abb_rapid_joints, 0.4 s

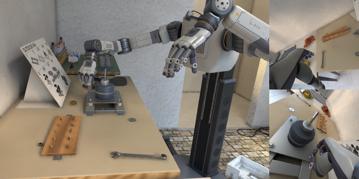R joints 59 45 -58 85 81 -62 -22, 622 -210 55, -1 0 -100, 62 79 -1, 2, tips 18 34 106, 19 57 108, 7 45 63, -10 43 56, -22 42 51. L joints 72 64 -47 112 68 -89 38, 544 315 257, 0 0 -100, -100 4 0, 96, tips 15 12 123, 21 -106 124, 4 -106 125, -13 -107 122, -28 -104 102. Torso joints 663. Base. Camera 1068 815 414, -55 -78 -31, -83 56 6
T_ROB_R: MoveAbsJ [59.1,45.4,-58.3,84.8,81.2,-61.9,-22.2], vmax, fine, tool0;
T_ROB_R: g_MoveTo 2.4;
T_ROB_R: Set_thumb [17.5,33.8,106.3];
T_ROB_R: Set_index [19.4,57.4,107.9];
T_ROB_R: Set_middle [6.6,45.0,62.6];
T_ROB_R: Set_ring [-10.0,42.6,56.2];
T_ROB_R: Set_little [-21.8,41.9,50.8];
T_ROB_L: MoveAbsJ [71.8,64.1,-47.3,112.2,68.1,-88.5,37.5], vmax, fine, tool0;
T_ROB_L: g_MoveTo 96.0;
T_ROB_L: Set_thumb [15.1,12.0,123.1];
T_ROB_L: Set_index [21.1,-105.7,124.2];
T_ROB_L: Set_middle [4.0,-106.2,125.3];
T_ROB_L: Set_ring [-12.5,-106.9,121.5];
T_ROB_L: Set_little [-28.1,-104.4,102.2];
Set_torso [662.7];
Set_base [0.0,0.0,0.0];

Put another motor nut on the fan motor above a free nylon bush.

T_ROB_R: MoveAbsJ [58.3,45.3,-58.4,84.6,80.9,-61.1,-22.5], vmax, fine, tool0;
T_ROB_R: g_MoveTo 0.4;
T_ROB_R: Set_thumb [18.7,42.6,101.6];
T_ROB_R: Set_index [20.4,49.0,103.5];
T_ROB_R: Set_middle [6.6,45.0,62.5];
T_ROB_R: Set_ring [-10.5,42.1,56.6];
T_ROB_R: Set_little [-21.4,42.0,50.9];
